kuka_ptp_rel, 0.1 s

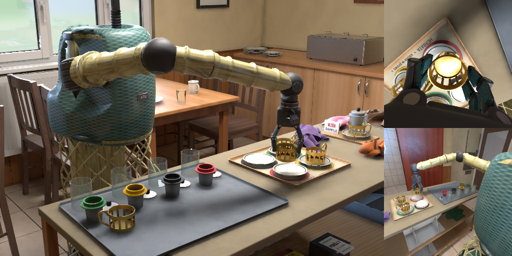R joints 105 8 67 76 -70 -74 124, 823 129 112, -1 -1 -100, -88 -48 1, 75. Torso joints 619. Base. Camera 1636 -1311 669, -63 72 -29, 75 66 -1

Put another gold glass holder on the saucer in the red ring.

PTP_REL {A1 -0.14, A2 -0.53, A3 -0.18, A4 -0.55, A5 0.07, A6 0.12, A7 0.19}
GRIP(70.0)
